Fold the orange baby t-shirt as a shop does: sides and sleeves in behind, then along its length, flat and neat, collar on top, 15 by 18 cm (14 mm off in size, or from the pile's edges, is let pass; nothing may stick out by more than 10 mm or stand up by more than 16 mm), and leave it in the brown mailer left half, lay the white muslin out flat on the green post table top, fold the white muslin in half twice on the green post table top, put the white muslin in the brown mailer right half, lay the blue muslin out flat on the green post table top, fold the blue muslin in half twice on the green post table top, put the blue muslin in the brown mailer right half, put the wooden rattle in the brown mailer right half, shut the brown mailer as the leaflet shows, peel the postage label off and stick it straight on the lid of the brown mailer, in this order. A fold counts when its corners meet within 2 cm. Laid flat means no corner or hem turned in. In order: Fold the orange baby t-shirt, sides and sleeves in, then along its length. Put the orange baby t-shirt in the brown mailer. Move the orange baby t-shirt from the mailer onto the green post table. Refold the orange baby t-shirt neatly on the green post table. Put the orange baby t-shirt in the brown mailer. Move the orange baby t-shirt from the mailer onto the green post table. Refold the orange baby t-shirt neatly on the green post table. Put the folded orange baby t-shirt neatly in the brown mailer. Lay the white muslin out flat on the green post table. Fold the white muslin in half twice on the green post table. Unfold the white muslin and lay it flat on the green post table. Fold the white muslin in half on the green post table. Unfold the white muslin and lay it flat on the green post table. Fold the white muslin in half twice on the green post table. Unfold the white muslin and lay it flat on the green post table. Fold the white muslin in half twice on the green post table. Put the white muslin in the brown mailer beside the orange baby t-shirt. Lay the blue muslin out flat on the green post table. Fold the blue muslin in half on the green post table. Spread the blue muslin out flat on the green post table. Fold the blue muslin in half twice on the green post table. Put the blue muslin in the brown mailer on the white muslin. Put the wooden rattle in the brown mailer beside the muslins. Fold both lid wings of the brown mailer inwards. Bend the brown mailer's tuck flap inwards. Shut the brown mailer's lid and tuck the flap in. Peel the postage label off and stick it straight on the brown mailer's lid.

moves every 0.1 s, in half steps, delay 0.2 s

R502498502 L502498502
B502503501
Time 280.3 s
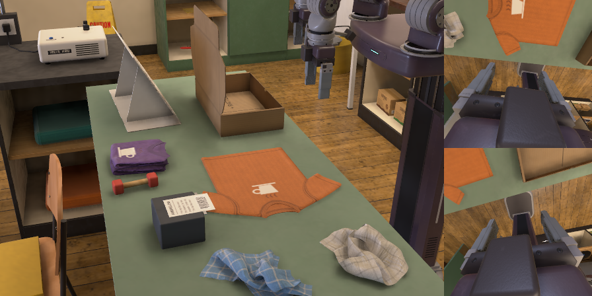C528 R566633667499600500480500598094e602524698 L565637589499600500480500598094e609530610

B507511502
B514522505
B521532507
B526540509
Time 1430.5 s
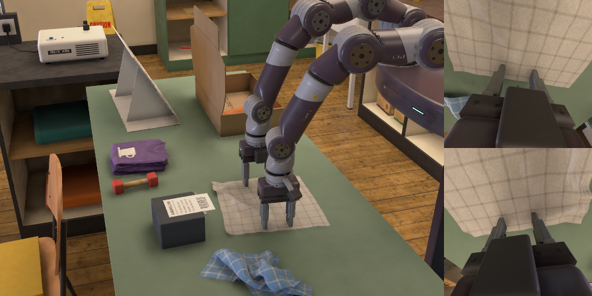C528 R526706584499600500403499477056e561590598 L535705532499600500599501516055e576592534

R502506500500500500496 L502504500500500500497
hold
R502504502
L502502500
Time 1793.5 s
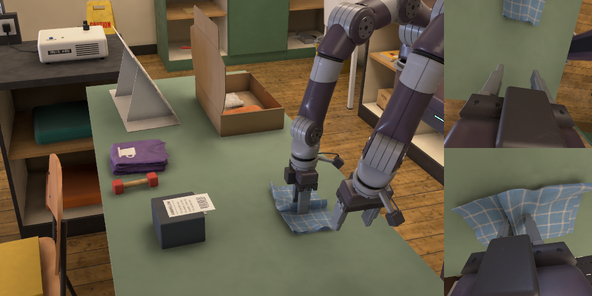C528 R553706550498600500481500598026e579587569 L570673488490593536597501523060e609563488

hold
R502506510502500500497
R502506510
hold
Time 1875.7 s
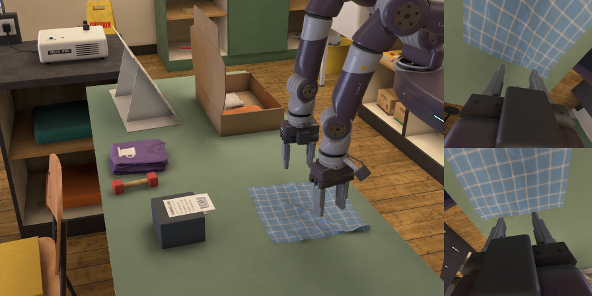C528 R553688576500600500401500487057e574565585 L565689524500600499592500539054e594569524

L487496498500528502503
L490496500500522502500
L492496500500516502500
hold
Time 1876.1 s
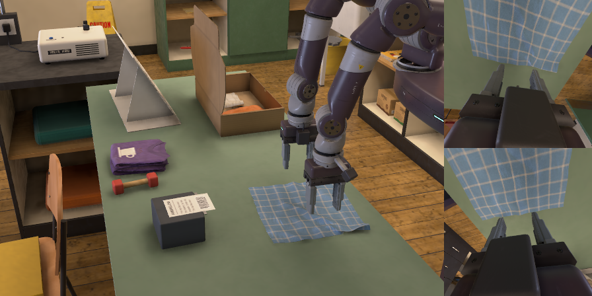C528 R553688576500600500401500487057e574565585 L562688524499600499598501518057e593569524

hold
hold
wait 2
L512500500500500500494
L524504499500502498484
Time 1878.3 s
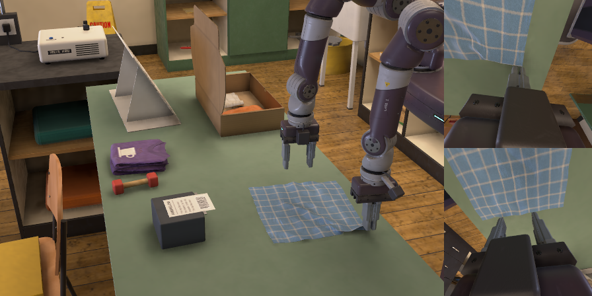C528 R553688576500600500401500487057e574565585 L591702524500600494599501513004e607577526

L501504508
L500504508
L500504508
L499506506
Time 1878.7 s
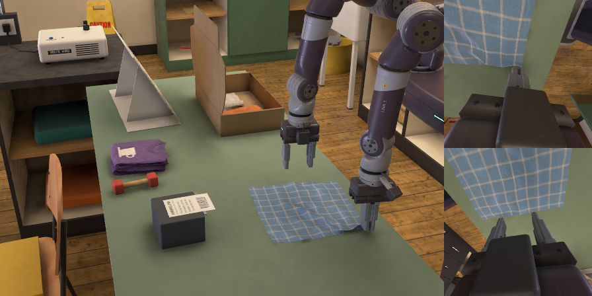C528 R553688576500600500401500487057e574565585 L591703526500600494599501513004e606579528

L501506506
L501504506
L501504504
L501504504
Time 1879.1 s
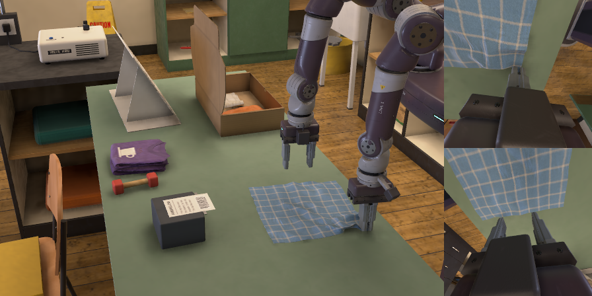C528 R553688576500600500401500487057e574565585 L590705527500600494599501513004e606580529

hold
L502500500500500502497
hold
L502498500500500500507
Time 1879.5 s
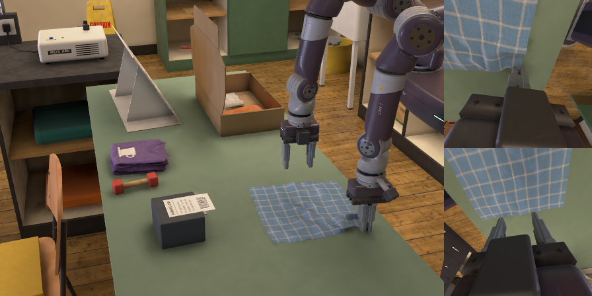C528 R553688576500600500401500487057e574565585 L590706528500600494599501513001e606581529

hold
hold
L504492501
L505486503500500500497
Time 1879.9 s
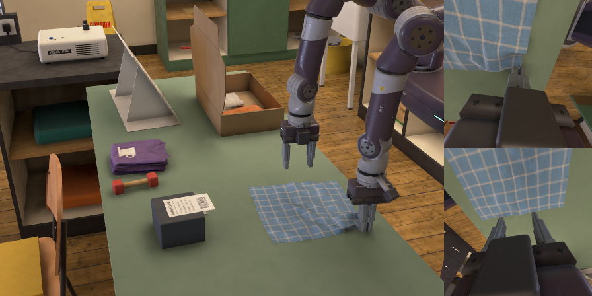C528 R553688576500600500401500487057e574565585 L590706528499600494599501513004e606581529

L503488506500500500503
L500494510
L498500511
L499508506
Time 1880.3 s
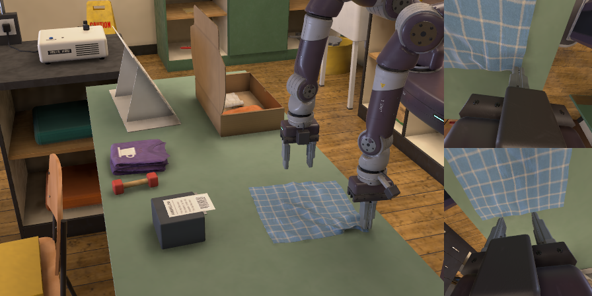C528 R553688576500600500401500487057e574565585 L590703529499600494599501513004e606579530

L502510502
L502506502
L502502502
L502500500
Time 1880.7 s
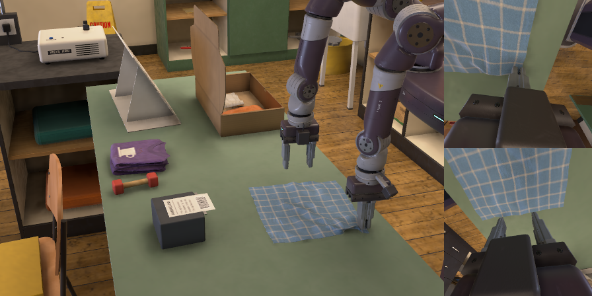C528 R553688576500600500401500487057e574565585 L590705530500600494599501513004e606581531

hold
L502500500500500500497
hold
L502498500500500500507
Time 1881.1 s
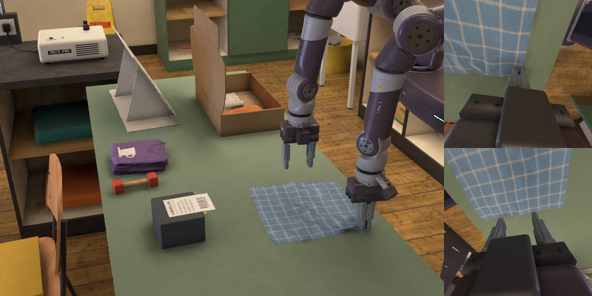C528 R553688576500600500401500487057e574565585 L590706530500600494599501513000e606581531

hold
L502500500500500502500
L502502500499500504500
L502500500498500502497
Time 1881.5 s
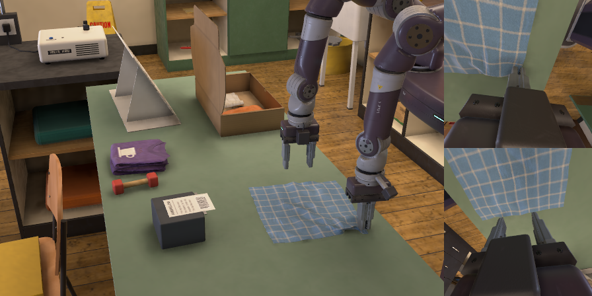C528 R553688576500600500401500487057e574565585 L590706530499600494599502513004e606581531

L504502497
L501502496500500500507
L502502491
L506502489
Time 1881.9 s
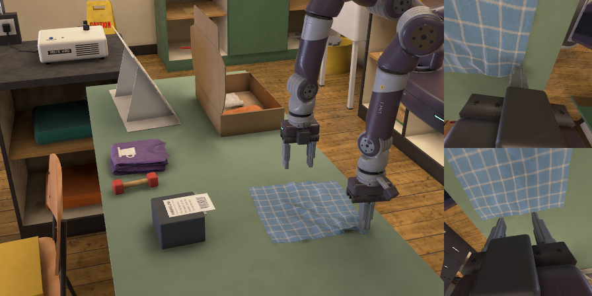C528 R553688576500600500401500487057e574565585 L590706530498600494599503513004e607581531

L506502487
L506500487
L506500487
L505502485
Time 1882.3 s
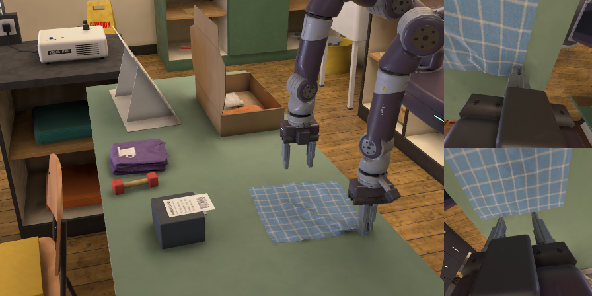C528 R553688576500600500401500487057e574565585 L590706527498600494599503513004e608581529

L506502487
L504500491
L503500493
L503500495
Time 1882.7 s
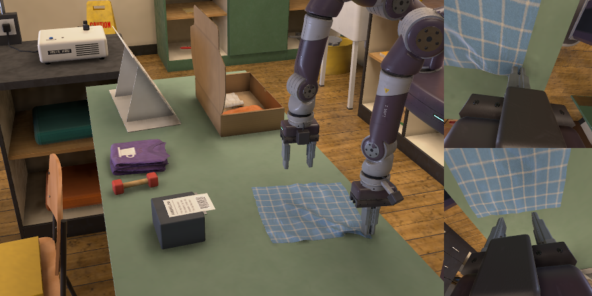C528 R553688576500600500401500487057e574565585 L591706524498600494599503513004e608581527

hold
hold
L502498500
L500488500
L498474500500500500508
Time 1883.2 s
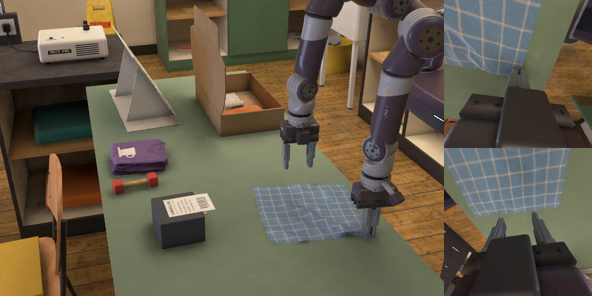C528 R553688576500600500401500487057e574565585 L591706524498600494599503513004e609581526

L496466501502500498500
L488462500504500497513
L469462500506500497500
L453464497506500497512
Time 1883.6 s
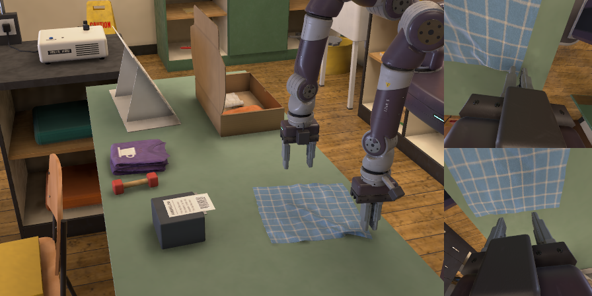C528 R553688576500600500401500487057e574565585 L590700524499600494599502513024e605574526

L444470494504500497500
L438474495504500497510
L440476495504500499500
L442480497502502502507
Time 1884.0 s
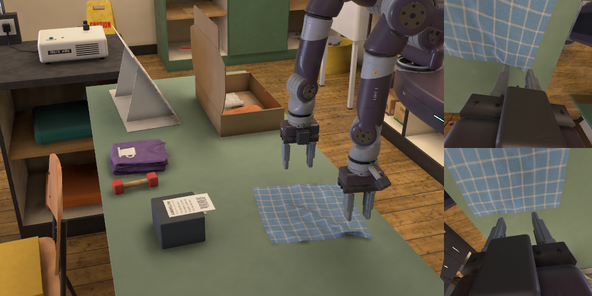C528 R553688576500600500401500487057e574565585 L579692523501600498599499513047e594567524

L446484496501502504500
L450488495501502504503
L459490498499502504500
L471492497
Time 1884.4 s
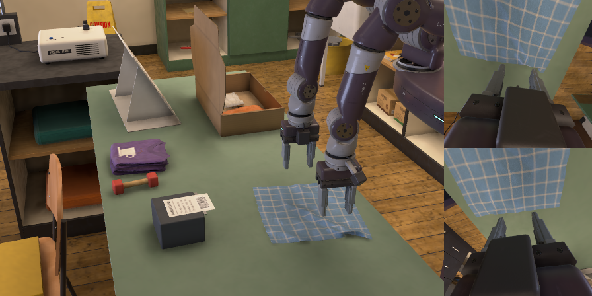C528 R553688576500600500401500487057e574565585 L567688522500600500599500512056e592567522

L486494499
hold
hold
R504506499 L502506500
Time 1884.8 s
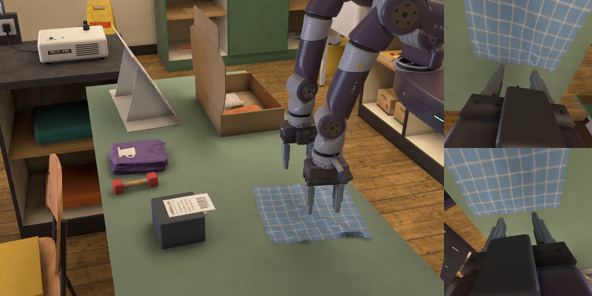C528 R553688576500600500401500487057e574565585 L561687521499600499599501511056e592567522

R506514499500502500500 L500514500
R509520496500504500500 L500520500500502500500
R511524494500504500500 L502524500500504500500
R513528495500504502500 L502530500500504502500
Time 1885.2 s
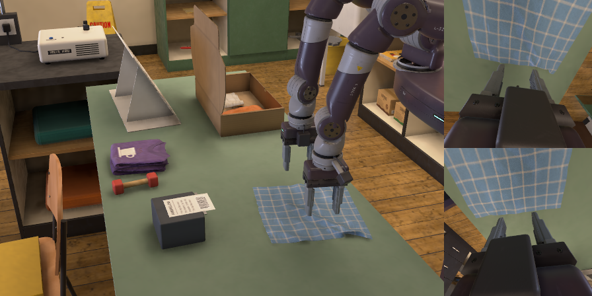C528 R554690576500600500401500488057e574567584 L561689521499600499599501511056e591570522

R513530495500506502500 L502532500500504502500
R509532496 L502532500
R506532499500504500500 L502534500500502500500
R504530499 L502532500
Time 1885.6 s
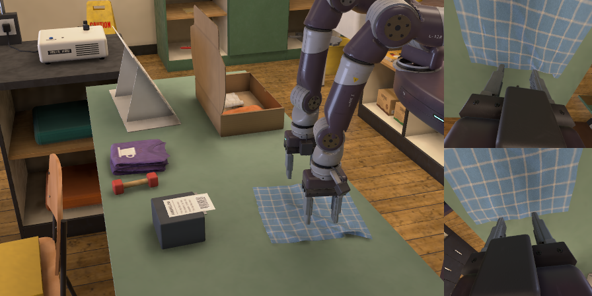C528 R556697575499600501400499491057e572573581 L561696521499600499600501508056e588576522

R502528500 L502526500
R502522502 L502520500
R502514502 L502516500
R502508500 L502508502
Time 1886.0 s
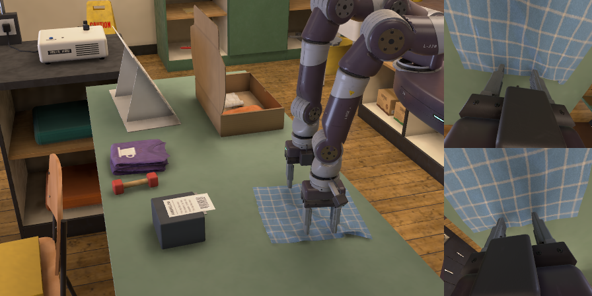C528 R557704574500600501400500493057e570579580 L561704521499600499600501507056e586582522

hold
hold
R502498502498500500497
hold
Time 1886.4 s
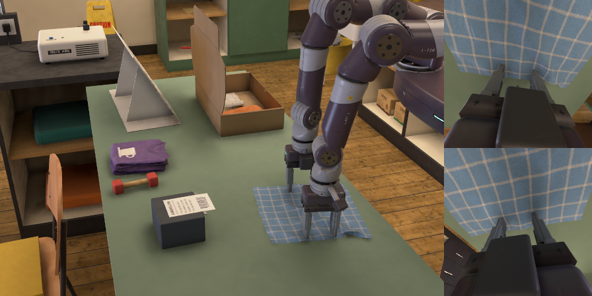C528 R557706574500600501400500493057e570580580 L561705521499600499600501507056e586583522

hold
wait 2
L502500500
R502500500
R502502500500500500503 L502502500
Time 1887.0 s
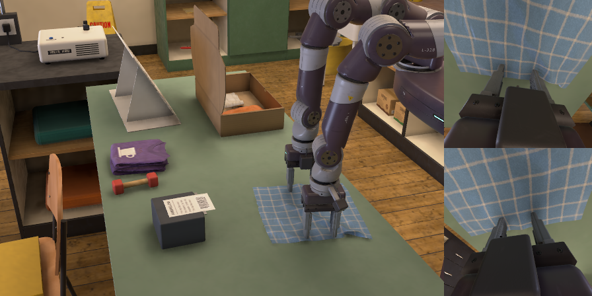C528 R557706575499600500400499493054e570580581 L561705521499600499600501507056e586583522

R502504500 L502502500
R502504500500500500497 L502504500
R502504500500500500495 L502504500500500500495
hold
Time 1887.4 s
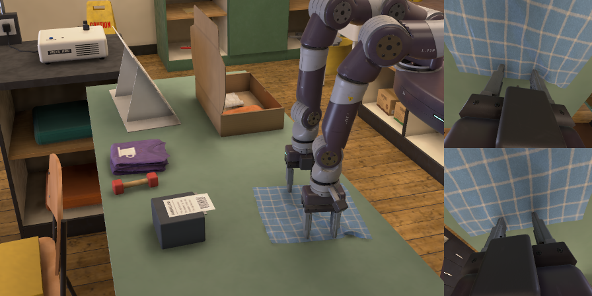C528 R557706574499600500400499493056e570581580 L561706521499600499600501507056e586584522

hold
hold
R502504500500500500496 L502502500500500502496
hold
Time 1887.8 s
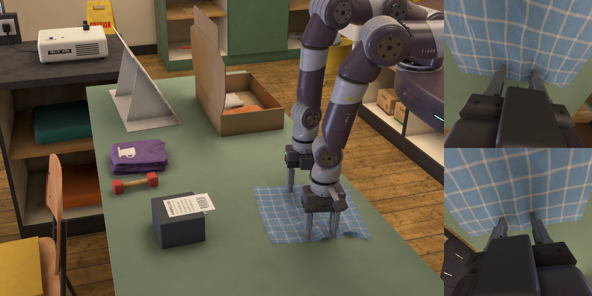C528 R557706574499600500400499493052e570581580 L561706521499600499600501507052e586584522

R502502500500500500495 L500502500500500500496
hold
R502504502500500500497 L500502500498500502496
hold
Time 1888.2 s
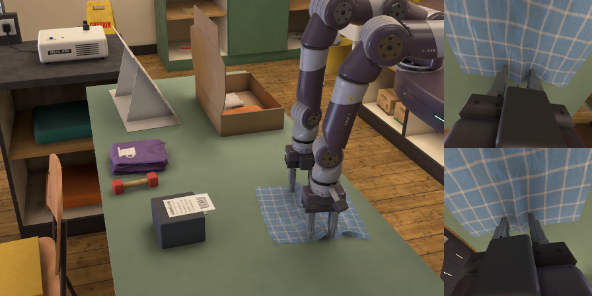C528 R557706574499600500400499493043e570581580 L561706521499600499600501507044e586584522

hold
R502502502 L502504502500502500500
hold
R502504500 L502502500
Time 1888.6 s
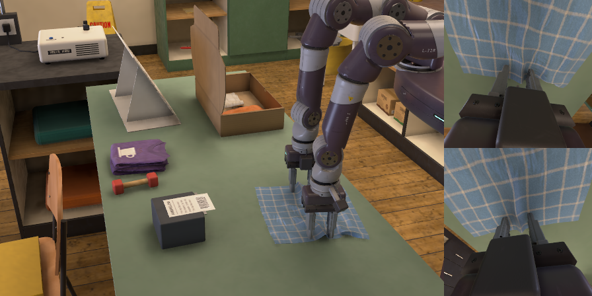C528 R557706574499600500400499493040e570581580 L561706521499600499600501507040e586584522

hold
hold
hold
R502502502
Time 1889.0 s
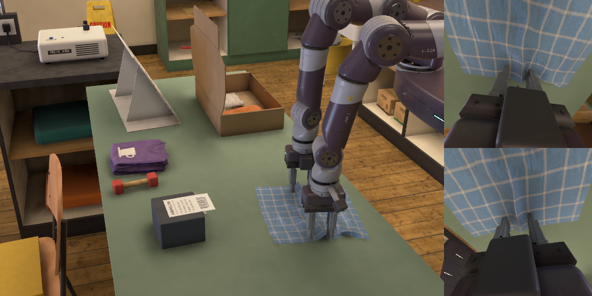C528 R557706574499600500400499493040e570581580 L561706521499600499600501507040e586584522

L502504500
hold
R502504500
L502502500
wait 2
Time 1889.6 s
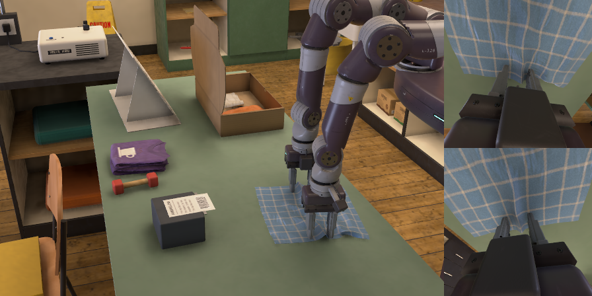C528 R557706574499600500400499493040e570581580 L561706521499600499600501507040e586584522

L502504502
hold
R502502502
L502502500
hold
R502504500 L502504500
hold
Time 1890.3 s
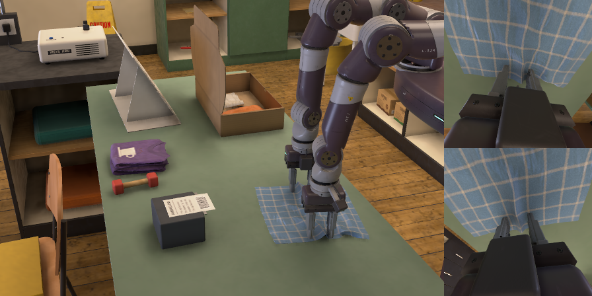C528 R557706574499600500400499493040e570581580 L561706521499600499600501507040e586584522

hold
L502502500
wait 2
R502502502 L502504500
hold
R502504500
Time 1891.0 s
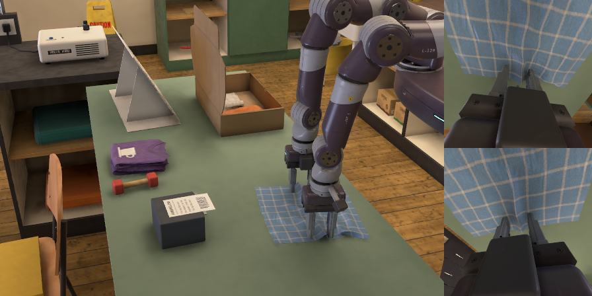C528 R557706574499600500400499493040e570581580 L561706521499600499600501507040e586584522

hold
L502502500
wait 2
L502504500
R502502502
hold
R502504500
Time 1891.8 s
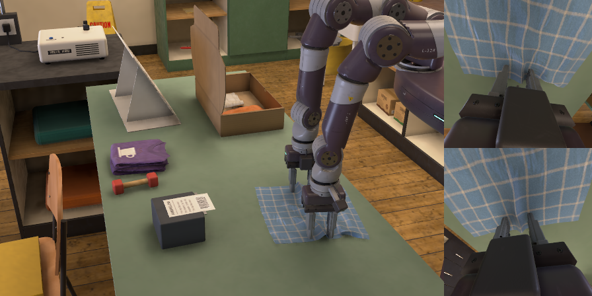C528 R557706574499600500400499493040e570581580 L561706521499600499600501507040e586584522

L502502500
hold
hold
L502504500
hold
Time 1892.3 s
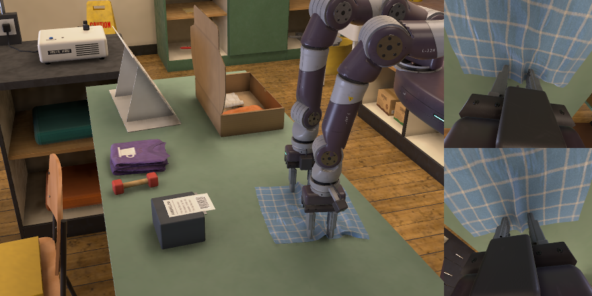C528 R557706574499600500400499493040e570581580 L561706521499600499600501507040e586584522

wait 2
L502502500
R502502502
L502504500
R502504500
hold
R502504502500498500495 L502502500500500500496
hold
L500504500
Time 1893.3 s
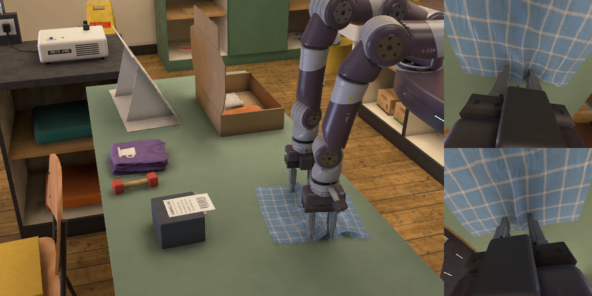C528 R557706574499600500400499493039e570581580 L561706521499600499600501507037e586584522

hold
R502502500500500500496 L500502500500500502496
R502504500
R502504500500500500496 L502504500500500500496
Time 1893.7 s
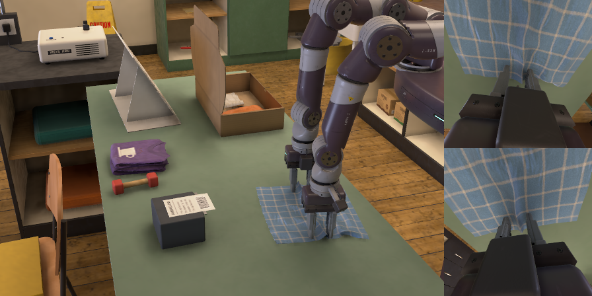C528 R557706574499600500400499493031e570581580 L561706521499600499600501507032e586584522

hold
R502504502500500500496 L502502500498500500496
hold
L500502500500500502500
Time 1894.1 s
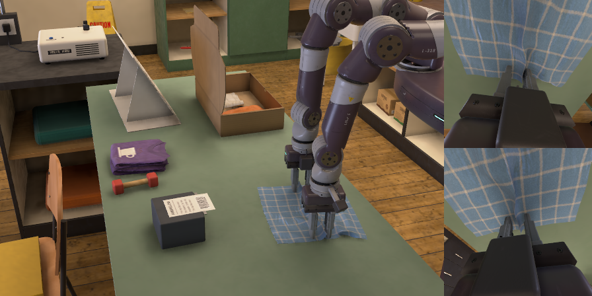C528 R557706574499600500400499493024e570581580 L561706521499600499600501507024e586584522

hold
R502502502500500500496 L502504500500500500496
hold
R502504500500500500496 L502502502500500500495
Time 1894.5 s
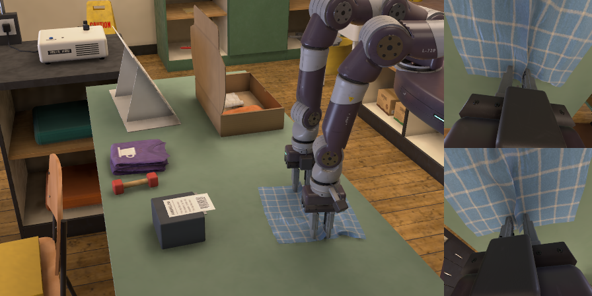C528 R557706574499600500400499493020e570581580 L561706521499600499600501507020e586584522

hold
hold
hold
L500504500
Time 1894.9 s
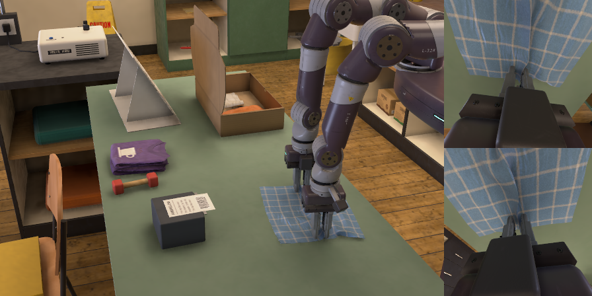C528 R557706574499600500400499493016e570581580 L561706521499600499600501507016e586584522

R502504502500500500492 L500504500500500500492
R502502502500500500492 L500502500500500502492
R502500500500500500495 L502500500500500502495
hold
hold
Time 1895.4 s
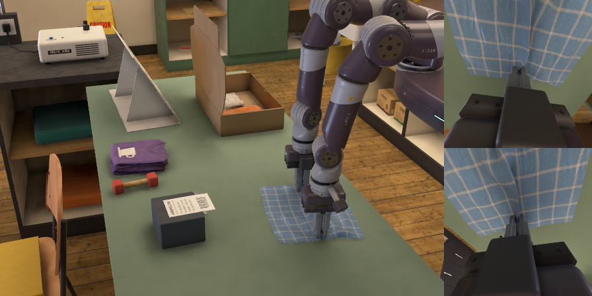C528 R557706574499600500400499493002e570581580 L561706521498600499600502507006e586583522

L502500502
hold
R502500502
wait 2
R502492500 L502492500
R504482501 L502482500
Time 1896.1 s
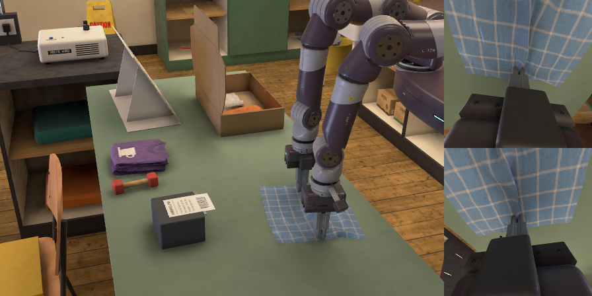C528 R557706574499600500400499493002e570581580 L561706521498600499600502507002e586583522

R504474501 L500472500
R504468501 L500466502
R504462499 L502462502
R504458501 L500460500
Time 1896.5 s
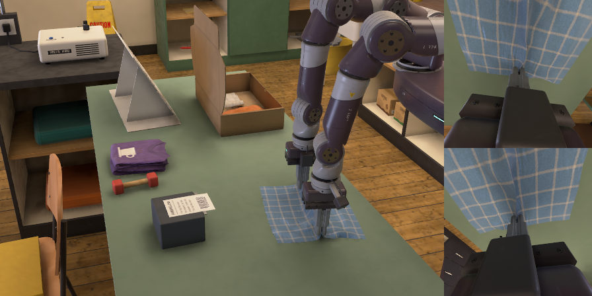C528 R557702575499600500400499493002e571576581 L561701521498600499600502507002e588579522

R504458501 L502458500500498498500
R504458501500498500500 L502456502
R504456501500496500500 L504456501500498500500
R504456501 L509456502500496500500
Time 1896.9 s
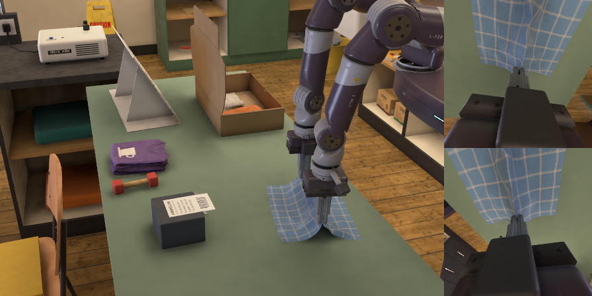C528 R558693575499600500400499492002e575567582 L561692521499600499600502508002e590571522

R504458501502498500500 L513458502
R506458501502496500500 L513460502500498498500
R506462501500496498500 L515462503500496500500
R508466500500494498500 L519464505500494500500
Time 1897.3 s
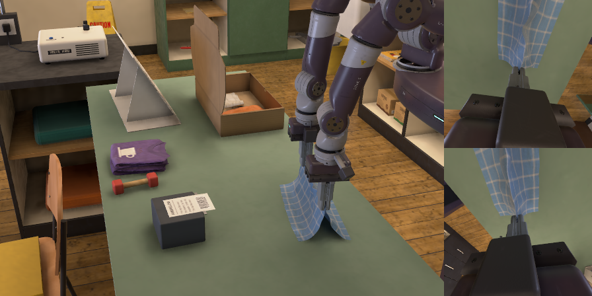C528 R558684575499600501401499490002e579559584 L562683522498600499600502510002e595562522

R511466504500492500500 L525468505500492498500
R513468506500492500500 L532470506500492498500
R517476505500492500500 L536476509500492500500
R519486505500490498500 L538484509502492498500
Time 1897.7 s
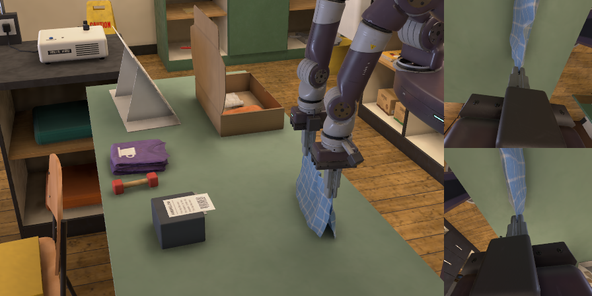C528 R560676575499600500401499485002e583552586 L567675523498600499599502515002e600555523

R521492504501492496500 L536492507501492496500
R521496504501494496500 L534498508501492496500
R519498505501494496500 L530500507501494496500
R517498505 L523498506501496496500
